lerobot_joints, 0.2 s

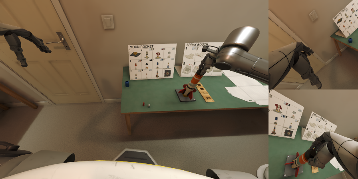R joints 51 77 -41 127 55 -91 79, 610 -365 255, 0 -1 -100, 93 -38 0, 34, tips 14 25 134, 26 75 135, 7 75 135, -11 47 60. L joints 8 85 31 128 87 -95 38, 470 481 383, 0 0 -100, -100 0 0, 104, tips 9 10 133, 25 -112 135, 7 -113 135, -11 -113 131. Torso joints 638. Base. Camera 131 7 593, 65 6 -76, 9 -100 0
{"right_j1.pos": 51.2, "right_j2.pos": 76.6, "right_j3.pos": -41.2, "right_j4.pos": 126.6, "right_j5.pos": 55.2, "right_j6.pos": -91.5, "right_j7.pos": 79.1, "right_grip.pos": 33, "right_thumb_x.pos": 14.3, "right_thumb_y.pos": 24.6, "right_thumb_z.pos": 133.8, "right_index_x.pos": 25.6, "right_index_y.pos": 74.8, "right_index_z.pos": 135.3, "right_middle_x.pos": 6.9, "right_middle_y.pos": 75.2, "right_middle_z.pos": 134.8, "right_ring_x.pos": -10.9, "right_ring_y.pos": 47.0, "right_ring_z.pos": 60.2, "left_j1.pos": 8.5, "left_j2.pos": 85.0, "left_j3.pos": 31.0, "left_j4.pos": 128.1, "left_j5.pos": 86.7, "left_j6.pos": -95.0, "left_j7.pos": 37.6, "left_grip.pos": 100, "left_thumb_x.pos": 8.8, "left_thumb_y.pos": 9.9, "left_thumb_z.pos": 133.1, "left_index_x.pos": 24.9, "left_index_y.pos": -112.5, "left_index_z.pos": 134.8, "left_middle_x.pos": 6.5, "left_middle_y.pos": -112.6, "left_middle_z.pos": 135.3, "left_ring_x.pos": -11.4, "left_ring_y.pos": -113.2, "left_ring_z.pos": 131.3, "t1.pos": 637.7, "forward.pos": 0.0, "left.pos": 0.0, "turn_left.pos": 0.0}

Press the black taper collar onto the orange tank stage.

{"right_j1.pos": 51.1, "right_j2.pos": 76.6, "right_j3.pos": -41.2, "right_j4.pos": 126.6, "right_j5.pos": 55.2, "right_j6.pos": -91.3, "right_j7.pos": 79.1, "right_grip.pos": 19, "right_thumb_x.pos": 14.3, "right_thumb_y.pos": 40.6, "right_thumb_z.pos": 130.3, "right_index_x.pos": 24.8, "right_index_y.pos": 65.5, "right_index_z.pos": 133.0, "right_middle_x.pos": 6.6, "right_middle_y.pos": 69.2, "right_middle_z.pos": 132.7, "right_ring_x.pos": -11.1, "right_ring_y.pos": 46.3, "right_ring_z.pos": 60.2, "left_j1.pos": 8.5, "left_j2.pos": 85.0, "left_j3.pos": 31.0, "left_j4.pos": 128.1, "left_j5.pos": 86.7, "left_j6.pos": -95.0, "left_j7.pos": 37.6, "left_grip.pos": 100, "left_thumb_x.pos": 8.8, "left_thumb_y.pos": 9.9, "left_thumb_z.pos": 133.1, "left_index_x.pos": 24.9, "left_index_y.pos": -112.5, "left_index_z.pos": 134.8, "left_middle_x.pos": 6.5, "left_middle_y.pos": -112.6, "left_middle_z.pos": 135.3, "left_ring_x.pos": -11.4, "left_ring_y.pos": -113.2, "left_ring_z.pos": 131.3, "t1.pos": 637.7, "forward.pos": 0.0, "left.pos": 0.0, "turn_left.pos": 0.0}
